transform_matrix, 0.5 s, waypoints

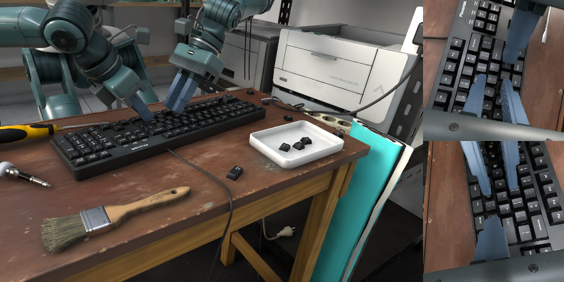R 428 -83 34, 1 58 -82, 100 -1 1, 0. L 447 -27 49, 1 -56 -83, -100 1 -2, 22. Base. Camera 921 -359 289, -64 60 -49, 65 75 7
right matrix: 0.000 1.000 0.014 0.428 0.817 -0.008 0.576 -0.083 0.576 0.011 -0.817 0.034; gripper: 0.000
left matrix: -0.017 -1.000 0.008 0.447 -0.827 0.010 -0.562 -0.027 0.562 -0.016 -0.827 0.049; gripper: 0.022
base: 0.000 0.000 0.000

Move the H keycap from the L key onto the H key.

right matrix: 0.006 1.000 0.009 0.428 0.826 -0.010 0.564 -0.083 0.564 0.004 -0.826 0.020
left matrix: -0.088 -0.995 -0.042 0.448 -0.823 0.096 -0.560 -0.026 0.562 -0.015 -0.827 0.032
